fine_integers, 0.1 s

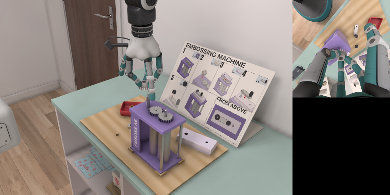R 570 9 279, 4 0 -100, 98 -19 4, 17, tips 0 -15 146, 90 -29 145, 9 14 147, -11 14 147, -89 -29 145. Base. Camera 74 -512 653, 60 61 -52, 72 -69 1
57014,920,27860,24011,19850,456,1679,0,-1476,14618,8989,-2875,14467,937,1369,14653,-1104,1401,14673,-8880,-2851,14530,0,0,0

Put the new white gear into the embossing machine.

57277,-528,27277,23767,20034,428,184,0,-323,13968,8946,-2872,14463,110,524,14055,-103,401,13873,-8890,-2846,14523,4,-2,0
